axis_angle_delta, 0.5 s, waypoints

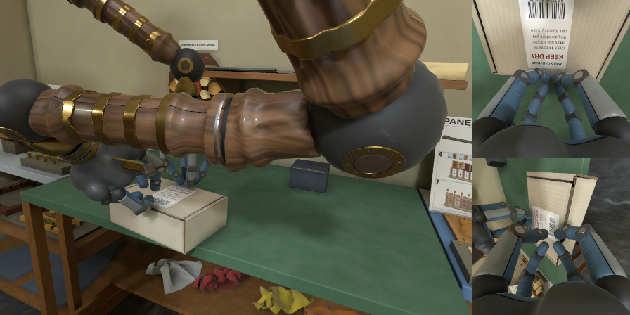R 553 -2 114, 74 -3 -67, -45 72 -53, 21, tips 0 -21 177, 21 0 176, 0 19 176, -20 0 176. L 710 -9 93, -1 0 -100, -68 74 0, 15, tips 0 16 178, 17 0 178, 0 -19 179, -18 0 179. Base. Camera 94 -395 360, 89 36 -27, 39 -92 4

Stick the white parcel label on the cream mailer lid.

right position: -3.3 0.4 0.0; rotation: 0.10 0.78 -0.61 5.1; gripper: 0.1; thumb: 0.0 1.1 -0.4; index: -1.5 0.0 -0.6; middle: 0.0 -1.5 -0.6; ring: 1.4 0.0 -0.6
left position: 0.1 0.1 -0.6; rotation: 0.35 -0.90 0.25 0.4; gripper: 1.8; thumb: 0.0 0.4 0.2; index: 0.3 -0.4 0.2; middle: 0.0 0.0 0.0; ring: 0.0 0.0 0.1
base: 0.0 0.0 0.0
